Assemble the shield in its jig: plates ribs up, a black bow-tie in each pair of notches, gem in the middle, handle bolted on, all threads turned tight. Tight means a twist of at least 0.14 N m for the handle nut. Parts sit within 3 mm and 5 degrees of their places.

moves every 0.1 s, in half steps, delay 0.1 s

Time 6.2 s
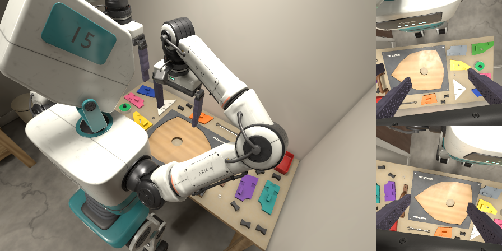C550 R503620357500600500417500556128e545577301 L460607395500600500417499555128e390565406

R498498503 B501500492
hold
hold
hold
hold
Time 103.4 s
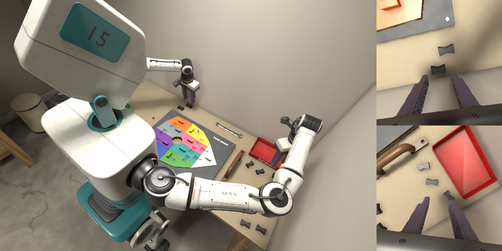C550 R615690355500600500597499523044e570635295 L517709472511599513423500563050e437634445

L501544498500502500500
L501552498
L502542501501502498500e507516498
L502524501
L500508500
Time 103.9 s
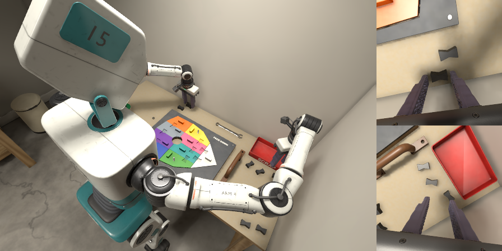C550 R615690355500600500597499523044e570635295 L518718472511599513423500564050e438639445

hold
L500500500500500500460
L500498500500500500460
L500498500500500500460
hold
hold
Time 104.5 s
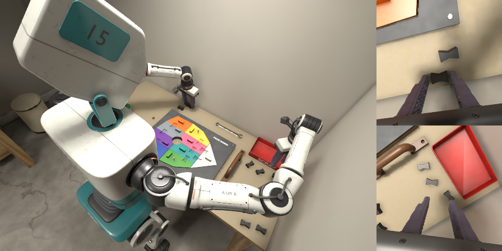C550 R615690355500600500597499523044e570634295 L518719472512598513424500565050e438639445

L500500500500500500490
L500500500500500500490
L500500500500500500490
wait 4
L500478500
L496454495500502500500
L483430472500520500500
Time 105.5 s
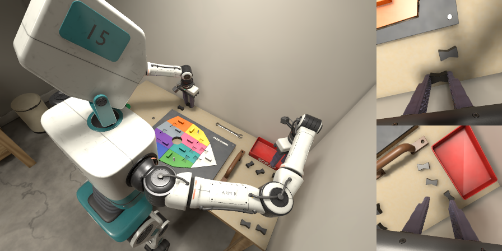C550 R615690355500600500597499523044e570634295 L518716472512598513424500565037e438638445

L466424442500542500500
L446446415499564502500e423464533
L433478393499580502500e418478529
L427498381499586502500e423490523
L425502379499588502500e436498515
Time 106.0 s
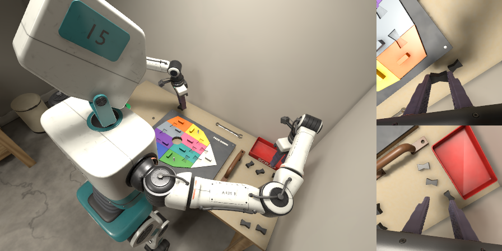C550 R615690355500600500597500523044e570634295 L505703451518598507466499594037e421629452

R500500500 L425502379498588503500e444500511
L424502381498588503500
L428512389499582502500
L437526401497572500500
L457538433496550502500
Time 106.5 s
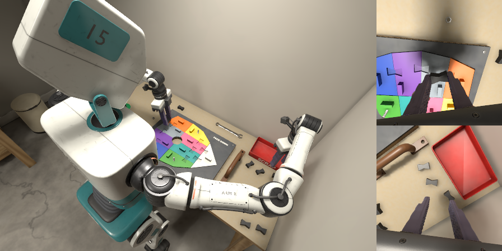C550 R615690355500600500597499523044e570634295 L486705421517598494542499591037e407629455

L478542466498526503500
L492528487
L498510496500502500500
hold
L500500500
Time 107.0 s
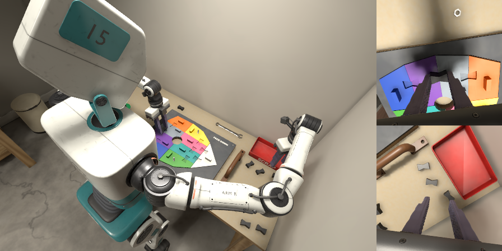C550 R615690355500600500597499523044e570634295 L481711414514598490558500582037e406634455

hold
hold
L500502497
L500506497
L498510499e503498500
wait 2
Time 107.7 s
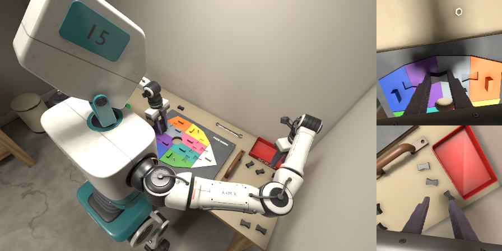C550 R615690355500600500597499523044e570634295 L481712413514598490558500582037e406634455

hold
L500506500
L500512500
L500522500
L500530500
L500524500
L500522500
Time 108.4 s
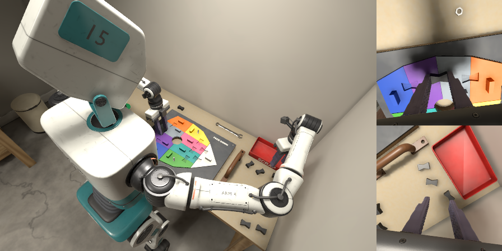C550 R614690355501600500597499523044e570634295 L481714413515598490558500582037e406634455

L500512500
L499502502
L499500502
hold
hold
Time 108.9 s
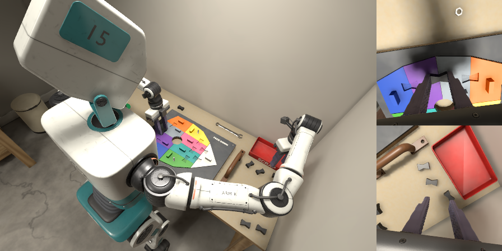C550 R615690355500600500597500523044e570635295 L481714414514598490558500582037e406635455

hold
L500500500500500500510
L500500500500500500509
hold
hold
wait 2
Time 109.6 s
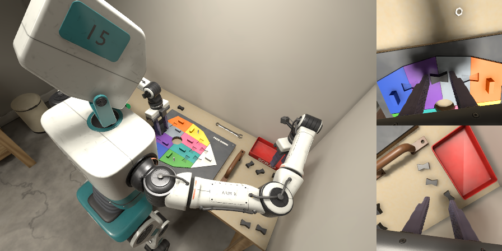C550 R615690355501600500597499523044e570634295 L481714414514598490558500582046e406634455

R499504502500500500506 L500496500
R492518504 L500478500
R484536508 L499456502
R472562514 L492422507
R462580521 L480398517502500501500e471446498
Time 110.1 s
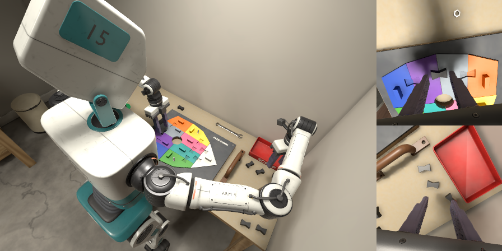C550 R612695356501600500597499523050e570636294 L481707414514598490558500582046e405632455

R466572519500498500500 L452412541502500504500e442450497
R478548513 L424442565502500507500
R490524507 L406474582504500508500
L400494587504500508500
L399502589506500509500
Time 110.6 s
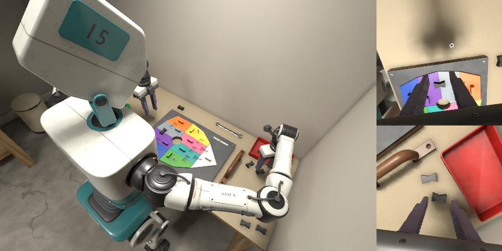C550 R606709360501600500597499524050e570641294 L463690429510599493558500582046e387624454

L397502591507500508500
L397502591507500508500
L397502588506500509500e423508463
L400502587506500509500e433506463
R500500500 L406502582507500508500
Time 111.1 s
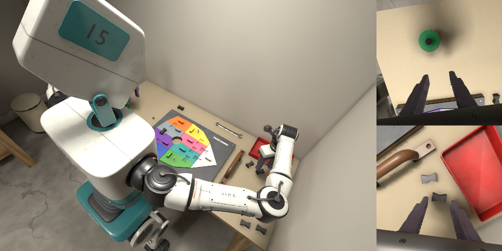C550 R606709360501600500597499524050e570641294 L436690453504600497558500582046e361628445

L428502563505500506500
L452502541504500505500
L477500520
L492500507
hold
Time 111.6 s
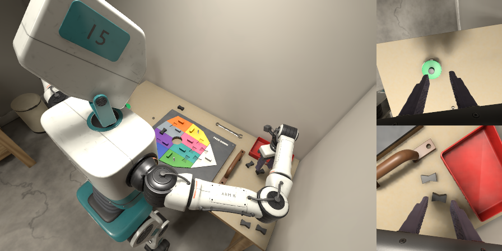C550 R606709360501600500597499524050e570641293 L422690465501600500558500582046e351630439

hold
R500522500
R498544499499500502500
R498552499
R500542500
R500524500
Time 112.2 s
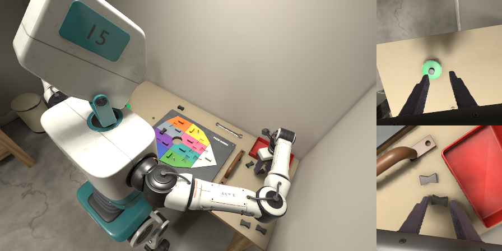C550 R606717360500600499597500524050e570643294 L422690465500600500558500582046e351630439

R500508500
hold
R500500500500498500460
R500500500500500500460
R500500500500500500460
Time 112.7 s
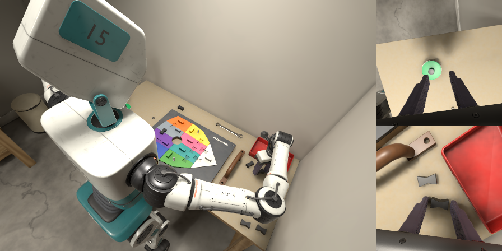C550 R606720360500600499597500524050e570644295 L422690465500600500558500582046e351630439

R500500500500500500460
hold
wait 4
R500480500
R499454502
R494420505502498501500
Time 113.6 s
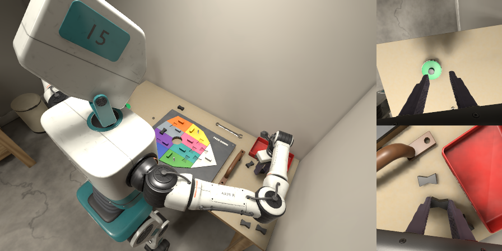C550 R606718360500600499597500524037e570644294 L422690465500600500558500582046e351630439

R482400511500496500500
R450410530500492500500
R417438551499486502500
R399470562499480502500
R392492564499480502500e503496540
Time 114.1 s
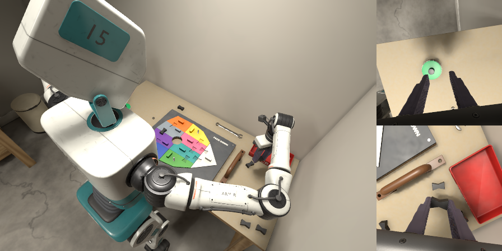C550 R595697366500600500595500530037e570638296 L422690465500600500558500582046e351630439

R391500566500480500500
R390500567500480500500
R390500567500480503500
R390502567500480503500
R388500566500480503500
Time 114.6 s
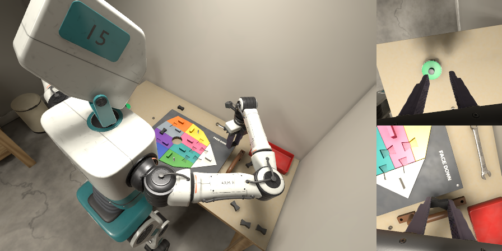C550 R566696384500600499588500548037e570638310 L422690465500600500558500582046e351630439

R389500565500480500500
R391500566500480500500
R391500566502480501500
R391500569502480501500
R391500569502480501500
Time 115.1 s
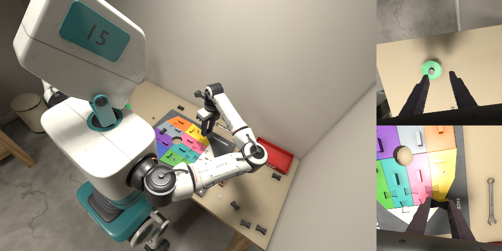C550 R535696402500600499577501564037e564640334 L422690465500600500558500582046e351630439

R390498567500478500500
R391500566500478500500
R396510562502480501500
R405524557502484501500
R430546543502488501500
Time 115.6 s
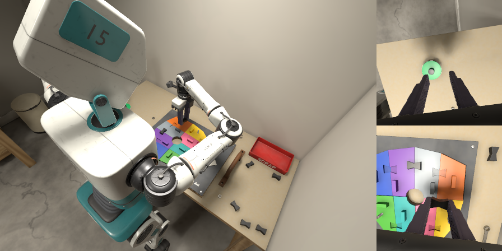C550 R506697420500600498563501577037e547639358 L422690465500600500558500582046e351630439

R455564526503492500500
R480562513
R495550504502498501500
R500528500
hold
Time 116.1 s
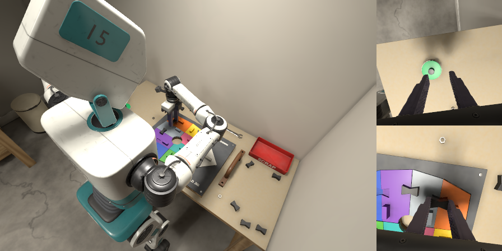C550 R495711426500600499558501582037e537645365 L422690465500600500558500582046e351630439

hold
hold
R502504501
R502510501500502500500
hold
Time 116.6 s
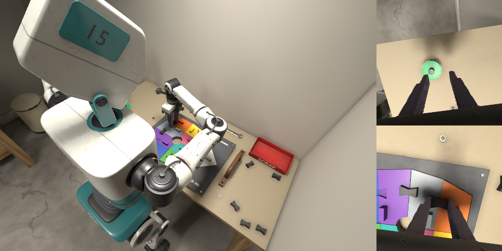C550 R495712426500600499558501582037e537646365 L422690465500600500558500582046e351630439

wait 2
R500506500
R500510500
R500520500
R500530500500500500500
R500532500
